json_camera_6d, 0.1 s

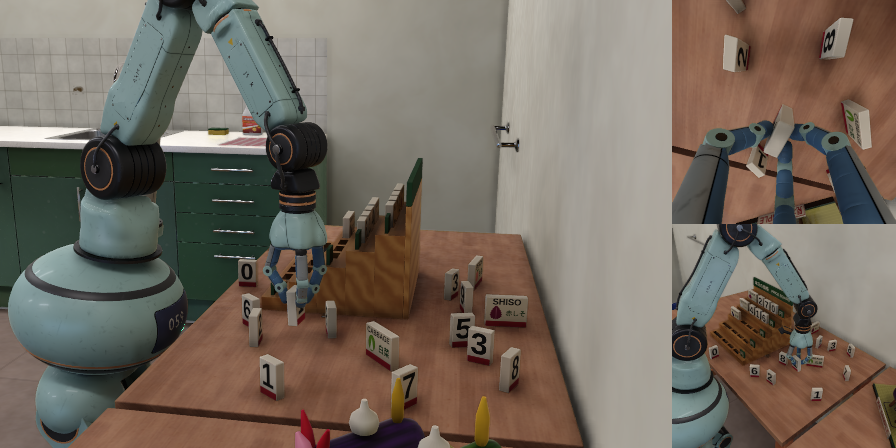R -62 121 1172, 0 97 25, 94 9 -34, 16, tips 0 -22 147, 11 6 147, -11 8 146. Base. Camera 1333, 0 -97 -24
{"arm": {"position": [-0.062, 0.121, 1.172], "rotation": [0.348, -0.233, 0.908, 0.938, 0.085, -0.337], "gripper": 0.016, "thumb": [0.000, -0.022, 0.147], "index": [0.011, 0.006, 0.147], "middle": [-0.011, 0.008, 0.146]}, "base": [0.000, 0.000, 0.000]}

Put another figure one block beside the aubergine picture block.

{"arm": {"position": [-0.053, 0.087, 1.212], "rotation": [0.331, -0.253, 0.909, 0.943, 0.079, -0.322], "gripper": 0.001, "thumb": [0.000, -0.016, 0.144], "index": [0.010, 0.004, 0.146], "middle": [-0.008, 0.003, 0.144]}, "base": [0.000, 0.000, 0.000]}
